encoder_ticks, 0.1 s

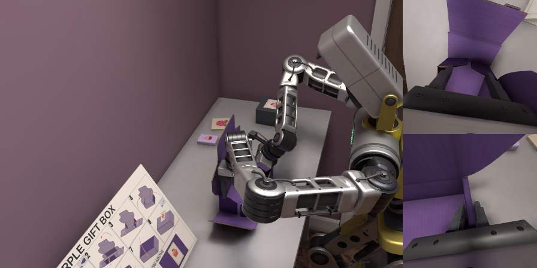R joints 104 18 -119 120 -127 80 -75, 437 -71 26, 62 -13 -78, 4 -98 20, 23. L joints 105 39 -105 107 -80 82 -23, 416 142 81, 0 0 -100, 100 2 0, 76. Torso joints 310. Base. Camera 132 1065 960, 33 -77 -55, -94 -35 -7
3227,2251,688,3413,599,2962,1198,23,3245,2493,859,3267,1141,2985,1787,76,310,0,0,2048

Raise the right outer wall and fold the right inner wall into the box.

3196,2221,654,3387,545,2976,1238,23,3228,2495,847,3268,1130,2968,1787,77,307,0,0,2048
